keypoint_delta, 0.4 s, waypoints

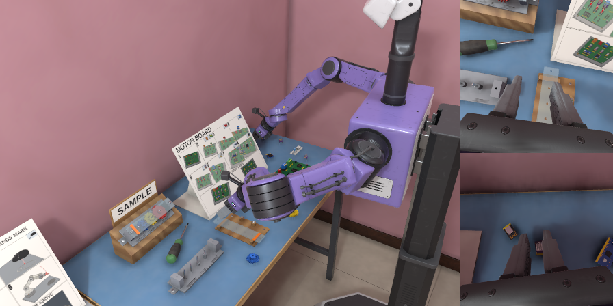R 58 949 1706, -59 76 27, 41 0 91, 22. L -50 863 1081, -52 77 36, 57 0 82, 45. Base. Camera 987, -2 51 86, 100 4 0

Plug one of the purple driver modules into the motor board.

R501508501503500506498500495 L500500500 B500500500
